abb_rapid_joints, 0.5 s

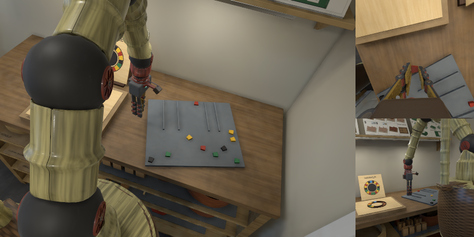R joints -23 35 31 85 3 31 -73, 565 234 960, -4 1 -100, 100 6 -4, 21. Torso joints 415. Base. Camera -10 -185 1768, 60 24 -76, 49 -86 11
MoveAbsJ [-22.9,34.8,31.3,84.9,2.7,30.6,-72.7], vmax, fine, tool0;
g_MoveTo 20.8;
Set_torso [415.0];
Set_base [0.0,0.0,0.0];

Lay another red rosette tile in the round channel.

MoveAbsJ [-36.7,36.6,30.3,82.7,6.8,32.7,-53.2], vmax, fine, tool0;
g_MoveTo 17.0;
